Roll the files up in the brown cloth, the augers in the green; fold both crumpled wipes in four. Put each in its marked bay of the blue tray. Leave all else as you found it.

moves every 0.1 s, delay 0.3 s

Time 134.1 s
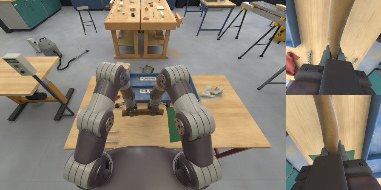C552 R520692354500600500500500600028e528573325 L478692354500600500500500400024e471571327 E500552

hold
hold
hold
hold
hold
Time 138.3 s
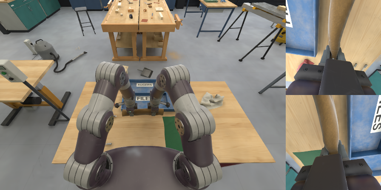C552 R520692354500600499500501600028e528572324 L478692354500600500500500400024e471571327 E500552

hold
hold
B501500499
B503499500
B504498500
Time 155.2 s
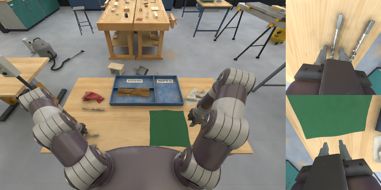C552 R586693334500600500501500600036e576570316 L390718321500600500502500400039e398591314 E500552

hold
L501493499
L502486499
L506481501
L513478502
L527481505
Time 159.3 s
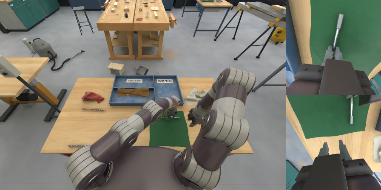C552 R585693334499600500501500600036e575569316 L550715358499600500499500400012e509619317 E500552

L499499499
hold
L499499499500500500510
L499499499500500500507
hold
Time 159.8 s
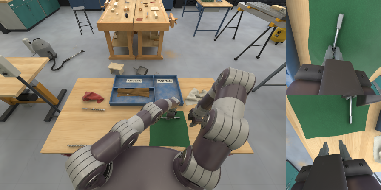C552 R585693334499600500501500600036e575569316 L551717358500600500499500400012e509622316 E500552

hold
hold
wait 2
L498498499
hold
hold
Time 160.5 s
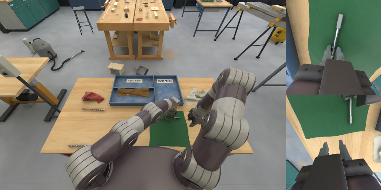C552 R585693334499600500501500600036e575569316 L551717358500600500499500400019e509622316 E500552

hold
L498494499
L498488499
L499481499
L496478497
L481482493
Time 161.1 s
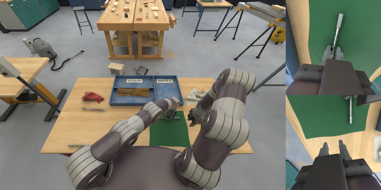C552 R585693334499600500501500600036e575569316 L550716358500600500499500400019e509621317 E500552

L464490488
L453494484
L449496483
L448497483
L448498482
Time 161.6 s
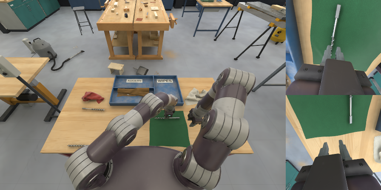C552 R585693334499600500501500600036e575569316 L543708355500600500499500400019e507603318 E500552

L448498482
L448498483
L448498483
L448499483
L448499482
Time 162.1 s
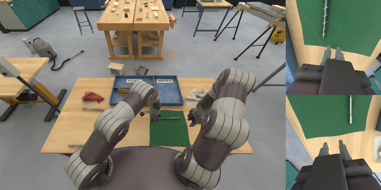C552 R585693334499600500501500600036e575569316 L519707347501600500499500400019e497587321 E500552

L448498482
L448498483
L448499483
L448499482
L448498482
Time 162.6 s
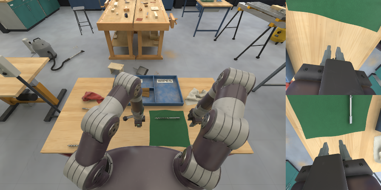C552 R585693334499600500501500600036e576569316 L491706338500600500499500400019e483580324 E500552

L448498483
L448498483
L448499483
L449499483
L449499483
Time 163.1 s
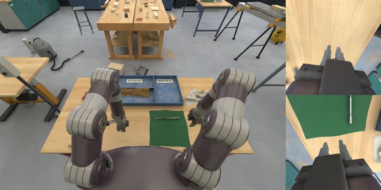C552 R586693334499600500501500600036e576570316 L461705328501600500499500400019e461578328 E500552

L448498482
L448498483
L449499483
L449499483
L449498483
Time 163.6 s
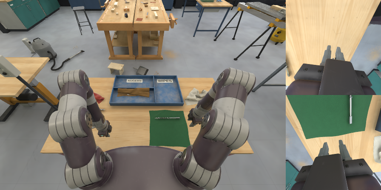C552 R586693334499600500501500600036e576570316 L434704319501600500499500400019e432577324 E500552

L448498484
L450499484
L459499487
L471499490
L485499495
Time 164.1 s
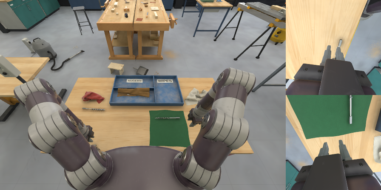C552 R586693334499600500501500600036e576570316 L407703310501600500499500400019e407576310 E500552

Le487500504
Le490500506
L500500499
hold
hold
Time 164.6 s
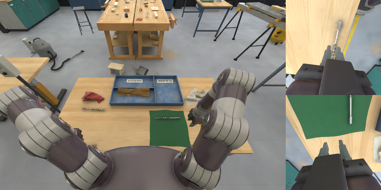C552 R586693335500600500501500600036e576570316 L394703306500600500499500400019e399576303 E500552

hold
L501499499
L502499500
L502500500
hold
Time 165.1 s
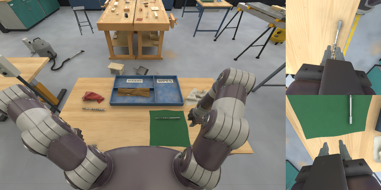C552 R586693334500600500501500600036e576570316 L394703306500600500499500400019e397576304 E500552

L501499499
hold
hold
L495507496501500500521
L491514494
L492519493500499500500
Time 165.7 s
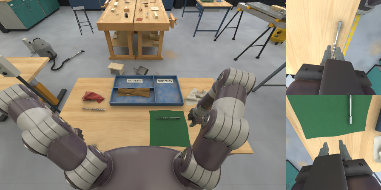C552 R586693334500600500501500600036e576570316 L394703306500600500499500400019e397576304 E500552

L494520495
L497519497
L500516499
L501512500
L501509499
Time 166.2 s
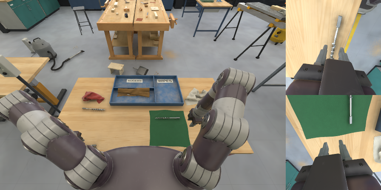C552 R586693334500600500501500600036e576570316 L391711304500600500500500400040e392584303 E500552

L500504499
hold
hold
hold
L501499499500500500460
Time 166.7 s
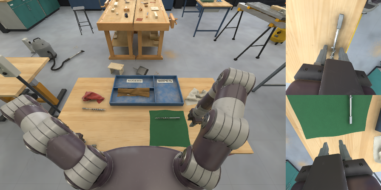C552 R586693334500600500501500600036e576570316 L391717304500600500500500400040e391590304 E500552

hold
hold
hold
hold
hold
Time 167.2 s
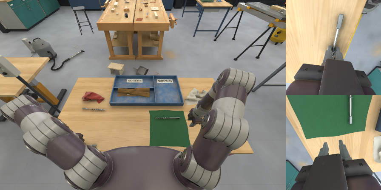C552 R586693334500600500501500600036e576570316 L391717304500600500500500400014e391590304 E500552

L500493499
L501487500
L506481501
L513478502
L528481506
L541486510
L547488512
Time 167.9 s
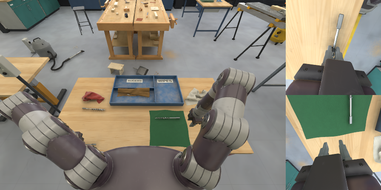C552 R586693334500600500501500600036e576570316 L393711304500600500500500400014e393586304 E500552

Re500500499 L549489512e536492531
L550493512
L551497513
L553499513
L553499513
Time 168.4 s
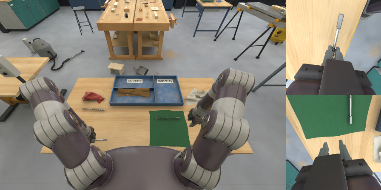C552 R586694334500600500501500600036e576570316 L415705310499600500500500400014e408579316 E500552

L553500512
L552500513
L552500514
L553499514
L553499513500501499500
